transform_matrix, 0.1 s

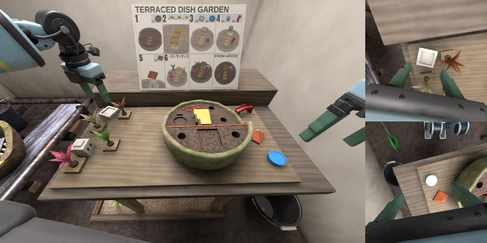R 448 -288 159, -6 15 -99, -16 97 16, 110. L 570 385 112, -1 0 -100, -20 -98 0, 67. Base. Head 9 46. Camera 238 13 378, 68 11 -72, 16 -99 0
right matrix: -0.985 -0.162 -0.061 0.448 -0.170 0.974 0.153 -0.288 0.035 0.161 -0.986 0.159; gripper: 0.110
left matrix: 0.980 -0.199 -0.009 0.570 -0.199 -0.980 0.000 0.385 -0.009 0.001 -1.000 0.112; gripper: 0.067
base: 0.000 0.000 0.000
head: 0.156 0.805

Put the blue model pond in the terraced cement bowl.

right matrix: -0.978 -0.205 -0.034 0.455 -0.207 0.975 0.079 -0.266 0.017 0.085 -0.996 0.159
left matrix: 0.980 -0.199 -0.008 0.569 -0.199 -0.980 0.000 0.385 -0.008 0.002 -1.000 0.112
